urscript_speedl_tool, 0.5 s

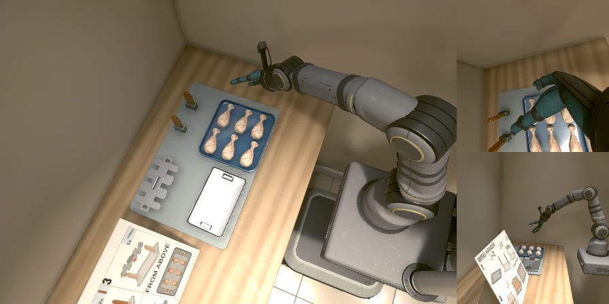R -22 784 511, -86 48 14, 48 72 50, 81, tips 13 -10 103, 18 89 104, 3 90 105. Base. Camera 964, -8 93 35, 100 8 0

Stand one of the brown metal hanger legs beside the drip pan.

speedl(in_tool([-0.043, -0.002, 0.104, -0.26, -0.07, -0.67]), a=5)
rq_move(0)
set_thumb([0.000, 0.000, 0.000])
set_index([0.000, 0.000, 0.000])
set_middle([0.000, 0.000, 0.000])
set_base([0.000, 0.000, 0.000])
